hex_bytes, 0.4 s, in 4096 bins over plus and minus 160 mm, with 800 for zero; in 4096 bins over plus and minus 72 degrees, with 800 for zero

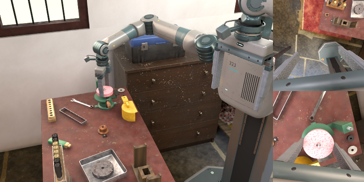R -192 866 1418, 0 100 0, 24 0 97, 91. L 269 426 672, 0 100 0, -61 0 79, 128. Base. Camera 972, -1 52 85, 100 1 0

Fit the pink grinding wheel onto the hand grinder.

8068068448008008005D0800800800800800800000800800800
